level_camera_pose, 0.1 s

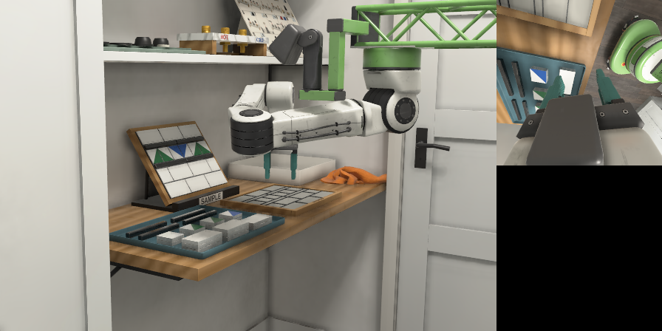R 94 301 1718, 1 100 0, 99 -1 -15, 63. Base. Camera 438, 0 16 99, 100 -1 0
R523575679501600500599499485063 B500500500

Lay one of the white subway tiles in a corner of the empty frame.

R515582671500600500594500467063
